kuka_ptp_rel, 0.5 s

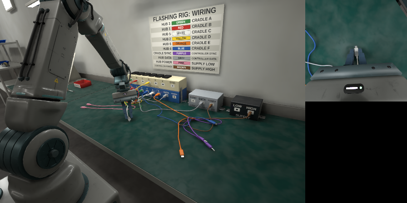R joints -20 29 6 111 -15 58 159, 447 131 22, -18 -28 -94, -83 55 0, 13. Torso joints 461. Base. Camera 22 -413 382, 68 61 -40, 64 -77 -9

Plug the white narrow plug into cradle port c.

PTP_REL {A1 0.52, A2 0.78, A3 -0.33, A4 -0.66, A5 -0.19, A6 -0.22, A7 -0.71}
GRIP(12.7)
